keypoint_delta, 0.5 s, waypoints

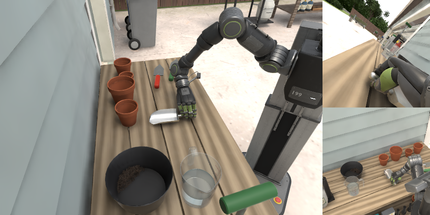R 131 649 715, 16 95 -27, 7 -29 -96, 14, tips 15 33 113, 25 63 113, 6 63 114, -11 62 112, -28 61 99. Camera 1558, -1 65 76, 100 2 0

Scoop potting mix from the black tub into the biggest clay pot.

R500490500501496487499504513t506534483i499486496m499493497r500494498l500500500
